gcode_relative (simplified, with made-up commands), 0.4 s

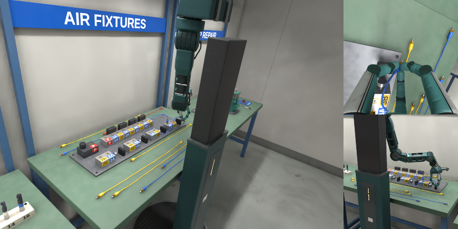R 246 -370 66, -19 -20 -96, -95 27 14, 7, tips 0 -13 152, 7 4 149, -12 7 152. Base. Camera -463 875 730, 50 -76 -41, -80 -59 12

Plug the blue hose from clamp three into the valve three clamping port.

G91 G1 X5.1 Y3.1 Z-3.2 A0.4 B0.3 C-0.6 S0.0
M100 (thumb) 0.0 -3.6 2.8
M100 (index) 3.0 1.8 1.8
M100 (middle) -4.8 2.9 2.8
